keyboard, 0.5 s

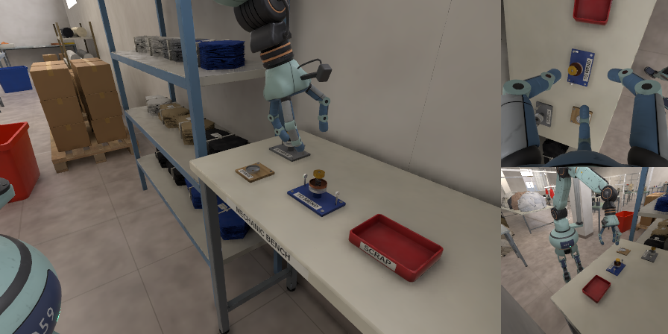R 101 211 550, 32 94 -6, -92 30 -25, 79, tips 0 -48 146, 41 24 147, -41 24 147. Base. Camera 390, -1 46 89, 100 3 0

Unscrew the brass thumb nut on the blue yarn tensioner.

> d15 f4 w23 i12 e1 j2
